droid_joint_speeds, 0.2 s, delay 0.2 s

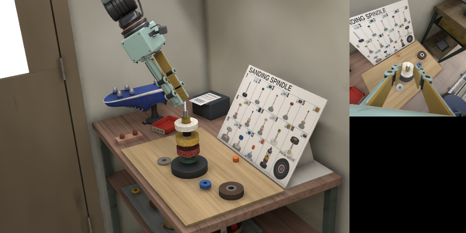R joints -31 43 101 -49 39 -65, 823 297 276, 35 -34 -87, -69 -72 0, 42. Torso joints 230. Camera 225 -1036 858, 36 84 -41, 90 -43 -8

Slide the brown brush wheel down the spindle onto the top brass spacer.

[0.14, -0.02, 0.17, -0.48, -0.14, 0.24, 0.76, 0.000]
